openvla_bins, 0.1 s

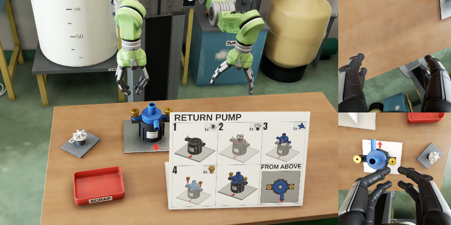R -123 -81 1263, -4 84 54, -98 8 -19, 15, tips 18 -16 146, 18 15 146, -18 16 147, -18 -15 146. L 242 -109 1439, -15 78 60, -96 -27 11, 126, tips 18 74 147, 18 -74 147, -18 -74 147, -18 74 147. Base. Camera 1833, 5 -75 -65

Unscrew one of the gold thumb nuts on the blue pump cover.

129 132 128 130 135 133 30 128 128 128 128 128 128 128 128 128 128 128 128 128 128 128 128 128 128 255 128 128 128 128 128 128 128 128 128 128 128 128 128 128 128
